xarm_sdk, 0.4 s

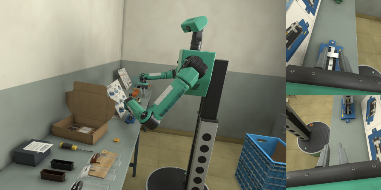R 443 -407 162, -15 73 -67, 98 20 -1, 19. L 484 -122 69, 1 -78 -63, -100 -1 1, 28. Base. Camera 243 1293 623, 11 -96 -27, -99 -14 9
right.set_servo_cartesian([442.8, -407.1, 162.1, -179.5, -48.2, 101.2])
right.set_gripper_position(146)
left.set_servo_cartesian([483.9, -122.3, 69.2, 179.5, -51.2, -88.8])
left.set_gripper_position(213)
base.move(0.0, 0.0, 0.0)

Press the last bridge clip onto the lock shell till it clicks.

right.set_servo_cartesian([442.9, -407.2, 162.1, -179.5, -48.2, 101.2])
left.set_servo_cartesian([484.6, -121.0, 57.9, 179.7, -51.3, -89.0])
left.set_gripper_position(0)
